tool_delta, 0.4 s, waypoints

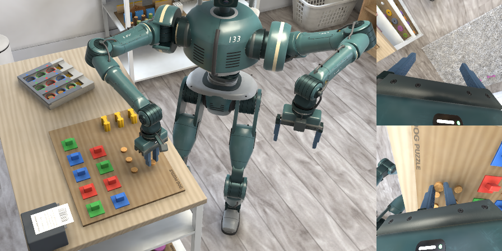R -101 1184 1113, -1 100 0, -71 -1 -71, 23. L 358 1006 1041, 0 100 0, 97 0 -26, 110. Base. Camera 2092, 1 67 74, 100 -2 0

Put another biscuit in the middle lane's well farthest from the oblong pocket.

R414507472500500500497 L500500500 B500500500
